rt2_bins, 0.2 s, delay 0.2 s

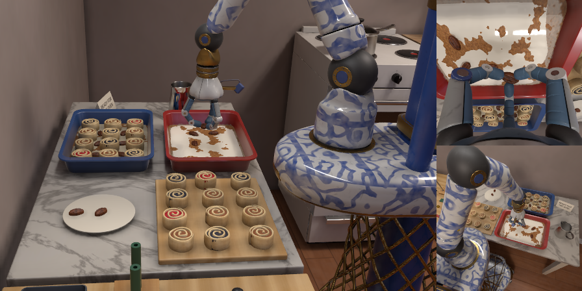R 371 -216 87, 0 1 -100, 52 85 1, 20, tips 0 -19 132, 16 8 132, -15 8 132. Base. Camera 539 1087 631, -14 -90 -41, -99 14 5

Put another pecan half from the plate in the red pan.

0 120 119 119 128 128 128 246 128 128 128 128 128 128 128 128 128 128 128 128
